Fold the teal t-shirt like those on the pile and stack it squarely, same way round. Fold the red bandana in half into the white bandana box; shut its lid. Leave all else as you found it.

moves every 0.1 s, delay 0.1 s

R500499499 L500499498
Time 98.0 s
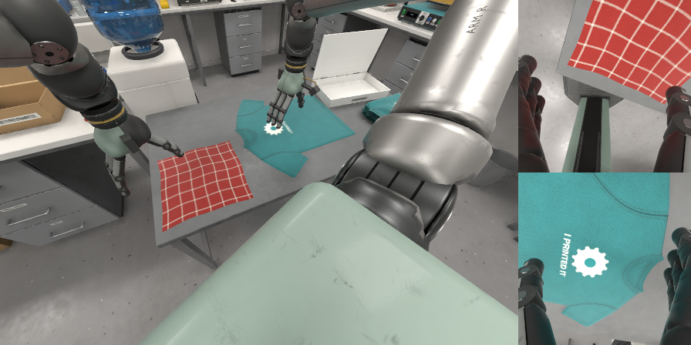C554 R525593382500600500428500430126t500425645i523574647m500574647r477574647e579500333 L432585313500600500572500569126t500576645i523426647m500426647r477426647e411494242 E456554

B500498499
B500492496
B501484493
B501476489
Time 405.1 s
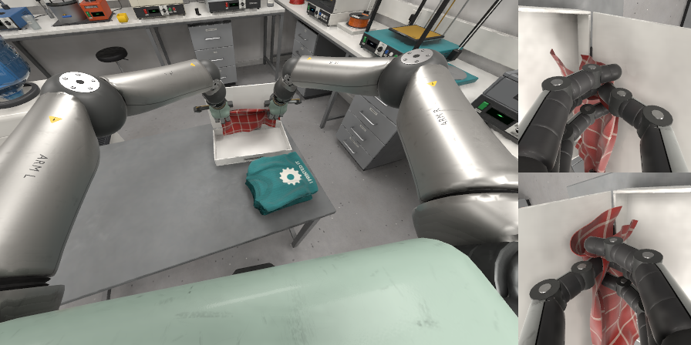C555 R515626422489582556515557419000t500492643i523491641m500509648r477501645e572541329 L457623412490582556485443581000t500503643i523506641m500487648r477502644e430541308 E490555

hold
hold
hold
R505520474e520521498 L503519472501500500500e476516498
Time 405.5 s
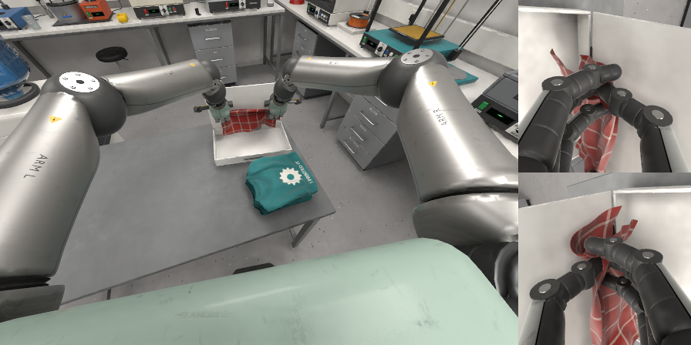C555 R515626422489582556515557419000t500492643i523491641m500509648r477501645e572541329 L457623412490582556485443581000t500503643i523506641m500487648r477502644e430541308 E490555

R509539450501500500500e539533493 L508539446e454535491
R512545441e540531490 L510546436502499500500e455546489
R510540445501501500500e528524490 L508541441e469541489
R507527464e514516494 L505527461e484525493
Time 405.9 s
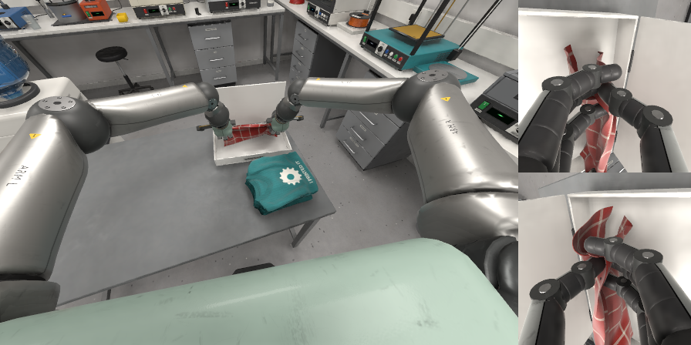C555 R519640403489581557515558420000t500492643i523491641m500510648r477501645e588552325 L461639391490581558485441580000t500503643i523507641m500487648r477502644e413557304 E490555

R503509488500500500500e502506498 L501508487500500500500e496508498
R501502498e499501500 Le501500501
Re499501501
hold
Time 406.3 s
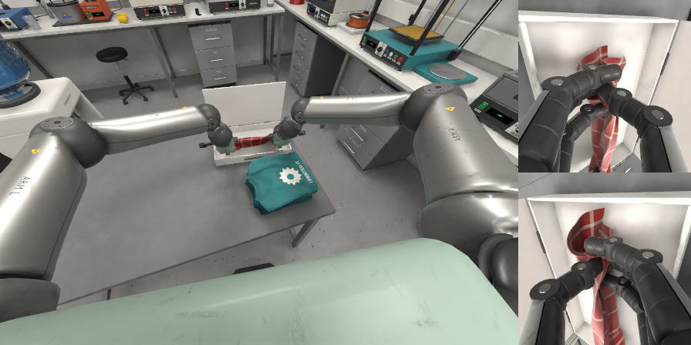C555 R520645397489581558515559420000t500492643i523491641m500510648r477501645e589553325 L462643385490581558486441579000t500503643i523507641m500487648r477502644e412558303 E490555

hold
hold
hold
R501501499496500499500 L498502500498500499500
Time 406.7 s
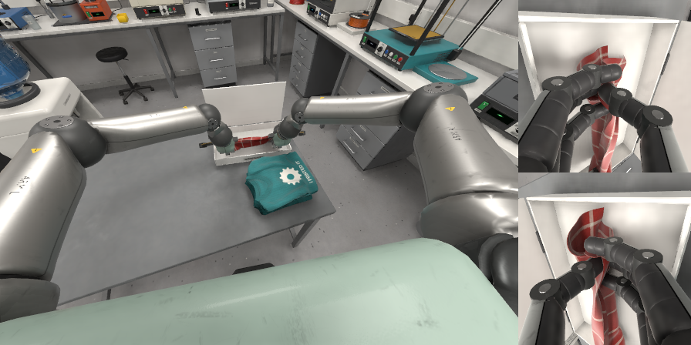C555 R520645397489581558515559420000t500492643i523491641m500510648r477501645e589553325 L462643385490581558485441580000t500503643i523507641m500487648r477502644e412558304 E490555

R501502499492500498500 L498505501496500499500
R501504500490501498500 L498507502495500499500
R501505500488501498500 L498508503494500499500
R501506500487500498500 L498508504494499499500
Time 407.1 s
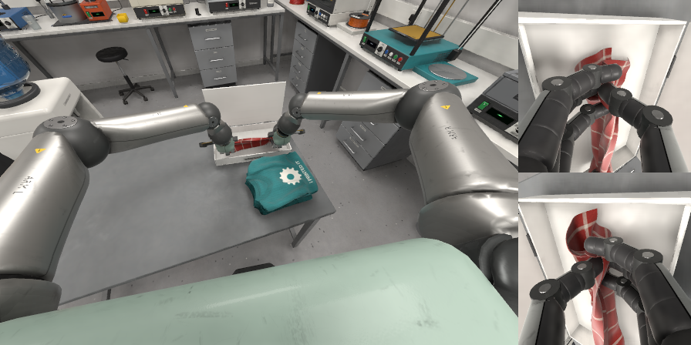C555 R520647397491587548516548414000t500492643i523491641m500510648r477501645e584553327 L462646386491584553485446583000t500503643i523507641m500487648r477502644e414559304 E490555

R501507501487500497500 L498509505494499499500
R501508500489501497500 L498509506495500499500
R500507501490501498500 L497508506496500499500
R500507501492500499500 L497507505497500499500
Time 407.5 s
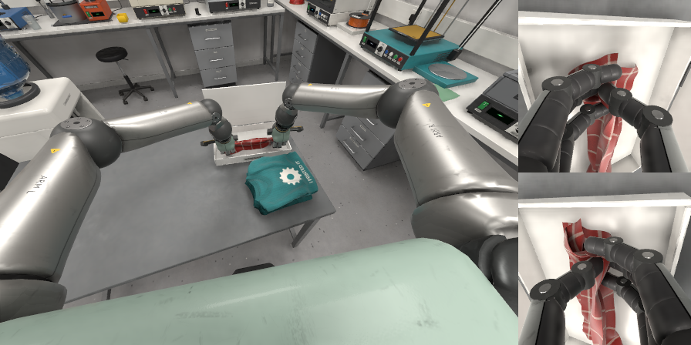C555 R520650397495595531517532407000t500492643i523491641m500510648r477501645e574554329 L462650388492588546484453587000t500503643i523507641m500487648r477502644e419561305 E490555

R501506500494500499500 L497506504498500500500
R501503499496500499500
hold
R501499499
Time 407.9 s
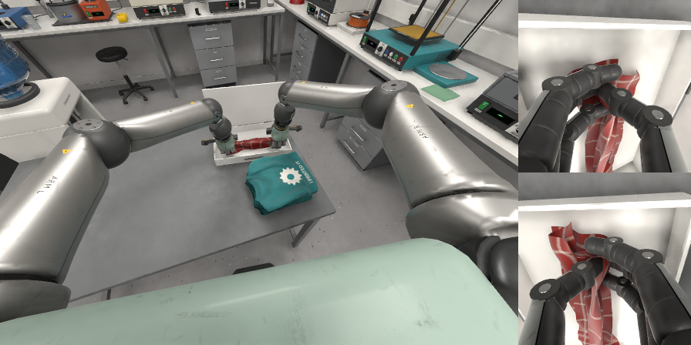C555 R520653397495597524518524405000t500492643i523491641m500510648r477501645e570555329 L461652390492590544484456588000t500503643i523507641m500487648r477502644e421561306 E490555

hold
hold
R501492499 L498492499498499500500
R501484499499501499500 L498484498497499499500
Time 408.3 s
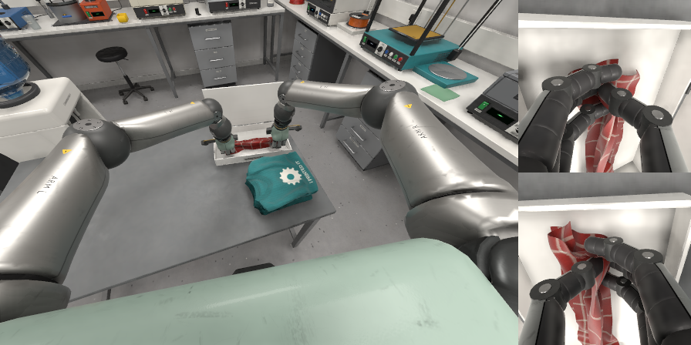C555 R520652398496597524518524405000t500492643i523491641m500510648r477501645e570554329 L461651390492590543484457589000t500503643i523507641m500487648r477502644e422561306 E490555

R501478498498501499500 L499478497496500499500
R501476497 L499476495495500499500
R502473497497500500500 L499472495494500499500
R502471497496500500500 L499471494494500499500
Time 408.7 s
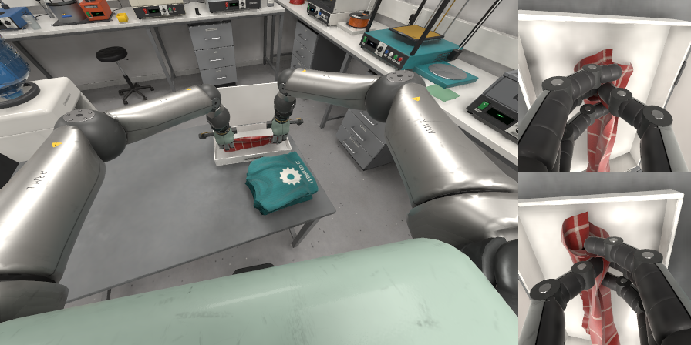C555 R520642397496598521518521404000t500492643i523491641m500510648r477501645e570549330 L462641389494593536484463591000t500503643i523507641m500487648r477502644e422555307 E490555

R501469496496500499500 L499469492493499499500
R501468495495500499500e487482501 L500467490491499499500
R502467492494501499500e486475500 L500466488490500498500
R503466489494501498500e487470498 L501466486490500498500e513474501
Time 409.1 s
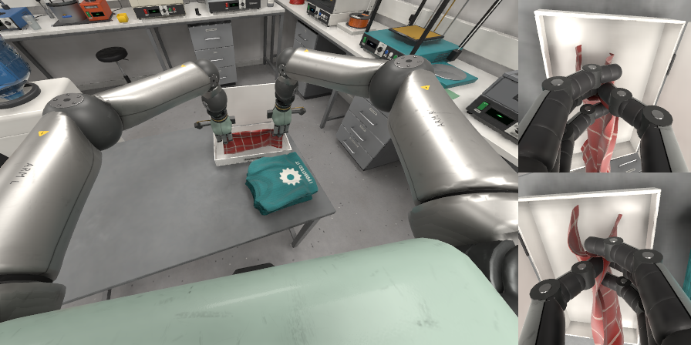C555 R520629395497599514518514403000t500492643i523491641m500510648r477501645e568540329 L462628385496597525483474595000t500503643i523507641m500487648r477502644e424547307 E490555

R503469486494500498500e489472497 L501471483490500499500e516471500
R504472484494500499500e491473496 L502473482490500499500e515472500
R505480481494501499500e496478496 L502481480491499498500e511481499
R505487479495501499500e500483496 L502487479492499499500e505485498
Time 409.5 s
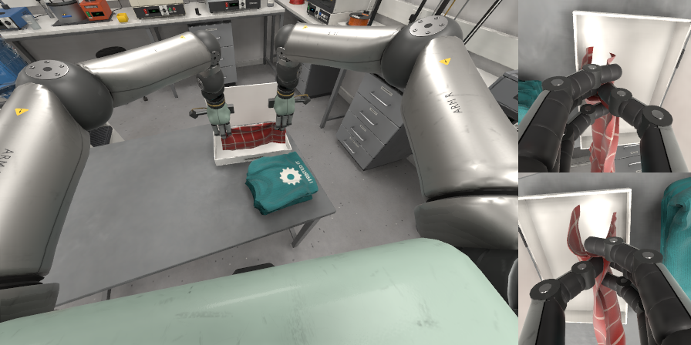C555 R522617389499600506518506402000t500492643i523491641m500510648r477501645e567528327 L464617378498599512482488598000t500502643i523507641m500487648r477502644e428535307 E490555

R505491477496500499500 L502492476493500499500e501487498
R505493476497500499500 L502494475493500499500e499488497
R505496476 L502495476494500499500e498489497
R504498479498501500500e508495497 L502497479495500499500e498490498
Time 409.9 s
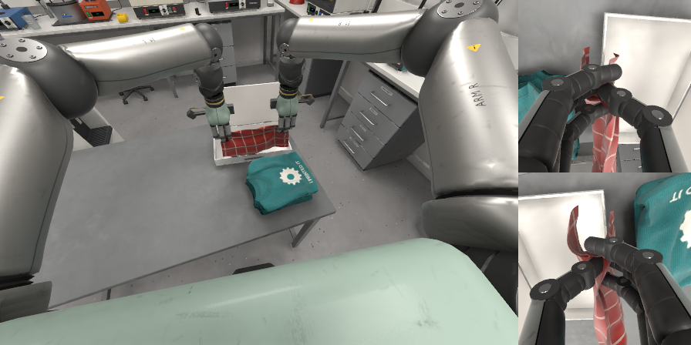C555 R523614379500600502519502402000t500492643i523491641m500510648r477501645e573523325 L465614368500600503482497598000t500502643i523507641m500487648r477502644e426529305 E490555

R503498487 L500499487
hold
hold
hold
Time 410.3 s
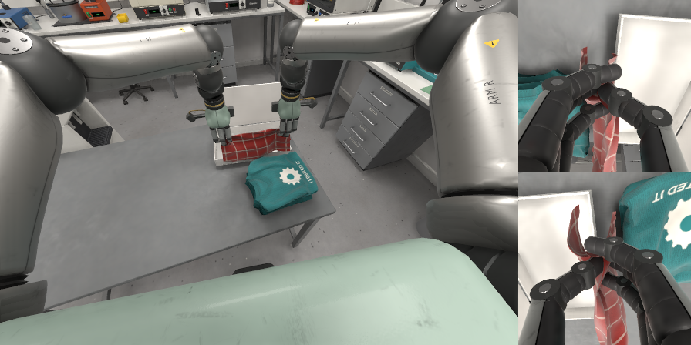C555 R524614376500600500518500402000t500492643i523491641m500510648r477501645e574522325 L466615365500600500482500598000t500502643i523507641m500487648r477502644e425528305 E490555

hold
hold
hold
hold
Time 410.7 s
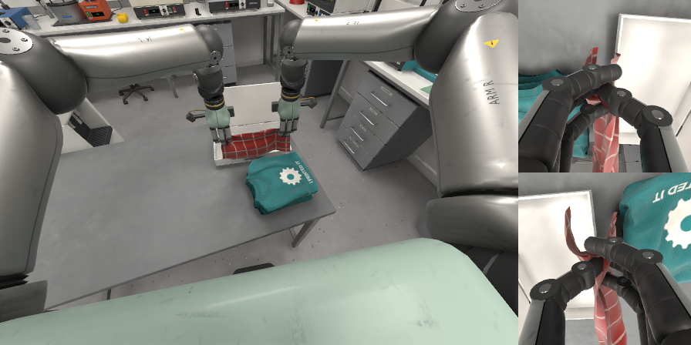C555 R524614376500600500518500402000t500492643i523491641m500510648r477501645e574522325 L466615365500600500482500598000t500502643i523507641m500487648r477502644e425528305 E490555

hold
hold
hold
hold
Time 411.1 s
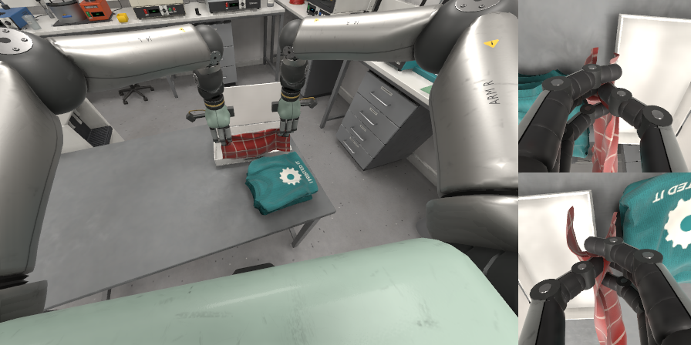C555 R524614376500600500518500402000t500492643i523491641m500510648r477501645e574522325 L466615365500600500482500598000t500502643i523507641m500487648r477502644e425528305 E490555

hold
hold
hold
hold
